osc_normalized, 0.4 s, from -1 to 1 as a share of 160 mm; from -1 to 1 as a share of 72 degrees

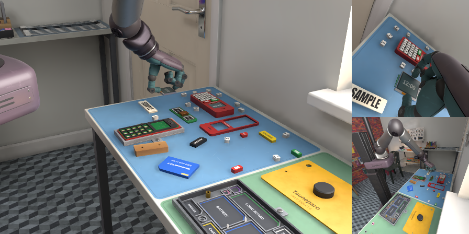R 576 -56 58, 1 0 -100, 86 -52 1, 22, tips 17 21 107, 17 71 108, 7 45 63, -11 43 56, -22 41 51. Base. Camera -260 -647 450, 76 51 -41, 56 -83 0

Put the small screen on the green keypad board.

[-0.471, -0.242, -0.053, 0.002, 0.001, 0.013, 0.86, 0.000, 0.000, 0.000, 0.000, 0.000, 0.000, 0.000, 0.000, 0.000, 0.000, 0.000, 0.000, 0.000, 0.000, 0.000, 0.000, 0.000, 0.000]
